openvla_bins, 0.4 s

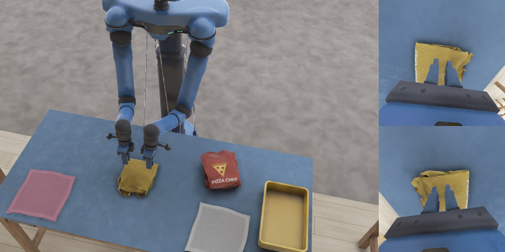R -329 179 1921, -3 80 60, 19 -59 79, 19. L -205 202 1906, -9 79 61, -21 58 -79, 19. Base. Camera 1691, 1 -64 -77

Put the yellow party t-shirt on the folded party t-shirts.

135 115 160 132 129 127 51 134 114 160 133 129 127 51 128 128 128
